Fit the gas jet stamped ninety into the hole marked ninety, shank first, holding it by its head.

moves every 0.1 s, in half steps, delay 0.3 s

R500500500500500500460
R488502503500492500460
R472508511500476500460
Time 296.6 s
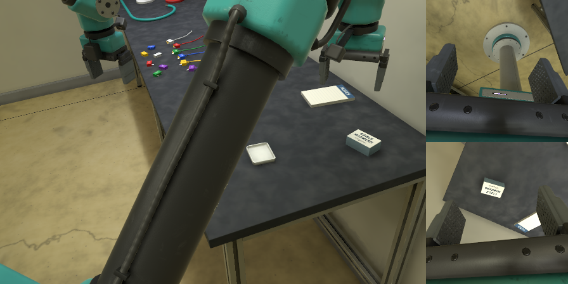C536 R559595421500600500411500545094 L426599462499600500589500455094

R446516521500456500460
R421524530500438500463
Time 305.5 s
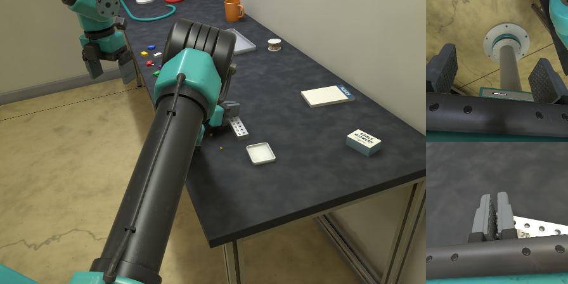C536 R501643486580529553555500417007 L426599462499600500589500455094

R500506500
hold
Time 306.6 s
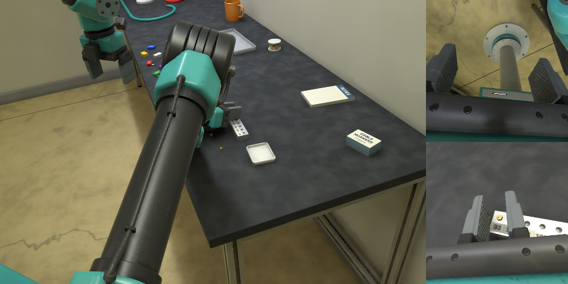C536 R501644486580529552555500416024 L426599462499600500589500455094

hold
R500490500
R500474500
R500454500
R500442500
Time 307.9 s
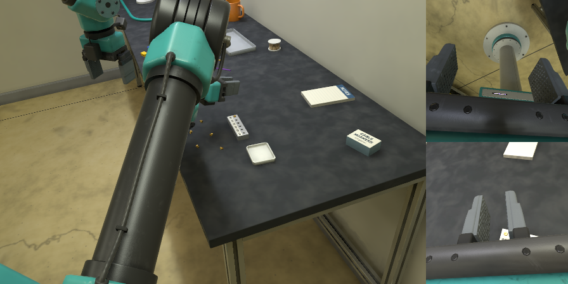C536 R501623486580529552555500416024 L426599462499600500589500455094

hold
hold
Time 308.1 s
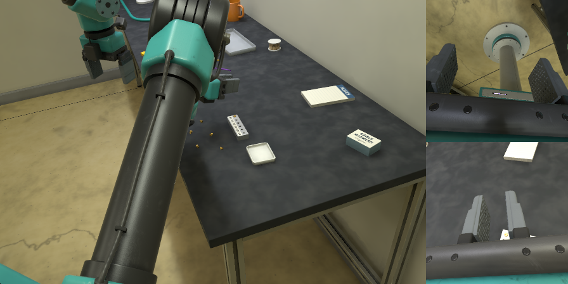C536 R501622486580530552555500416024 L426599462499600500589500455094

hold
hold
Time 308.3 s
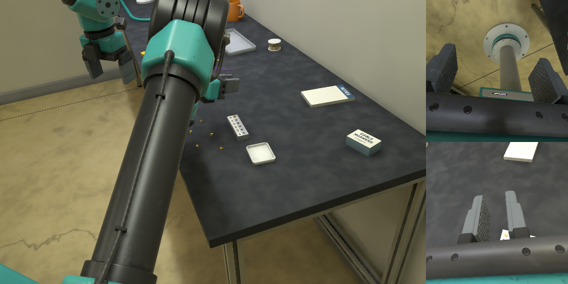C536 R501622486580529552555500416024 L426599462499600500589500455094

hold
hold
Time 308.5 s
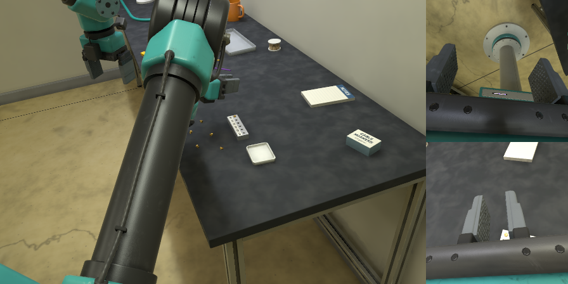C536 R501622486580529552555500416024 L426599462499600500589500455094

hold
hold
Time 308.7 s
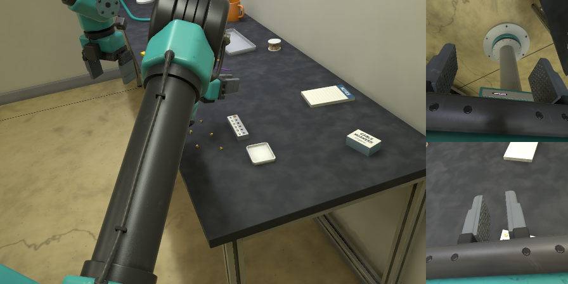C536 R501622486580529552555500416024 L426599462499600500589500455094

done
